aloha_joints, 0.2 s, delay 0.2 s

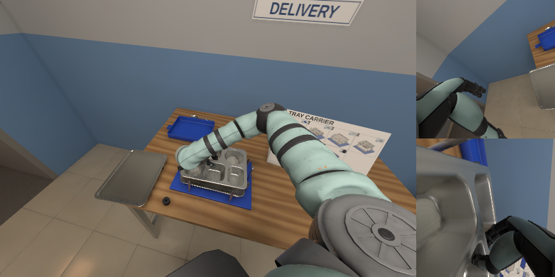R joints 85 47 -101 104 105 -134 158, 459 -269 98, -28 -49 -83, 79 -61 9, 20, tips 12 21 104, 17 54 104, 5 54 105. L joints 0 142 21 101 142 -63 46, 467 312 469, 0 0 -100, -100 0 0, 81, tips 13 10 103, 18 -89 104, 3 -90 105. Torso joints 261. Base. Head -27 37. Camera 126 -39 614, 64 -36 -68, -45 -89 5
[-0.005, 2.470, 0.360, 1.763, 2.483, -1.108, 0.800, 1.00, 0.013, 0.010, 0.103, 0.018, -0.089, 0.104, 0.003, -0.090, 0.105, 1.486, 0.823, -1.767, 1.810, 1.826, -2.345, 2.751, 0.25, 0.012, 0.021, 0.104, 0.017, 0.054, 0.104, 0.005, 0.054, 0.105, 0.261, 0.000, 0.000, 0.000, -0.471, 0.647]

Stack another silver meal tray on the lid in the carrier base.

[-0.005, 2.470, 0.360, 1.764, 2.483, -1.107, 0.801, 1.00, 0.013, 0.010, 0.103, 0.018, -0.089, 0.104, 0.003, -0.090, 0.105, 1.480, 0.807, -1.772, 1.774, 1.840, -2.338, 2.761, 0.06, 0.015, 0.052, 0.091, 0.017, 0.033, 0.095, 0.005, 0.046, 0.102, 0.261, 0.000, 0.000, 0.000, -0.471, 0.647]
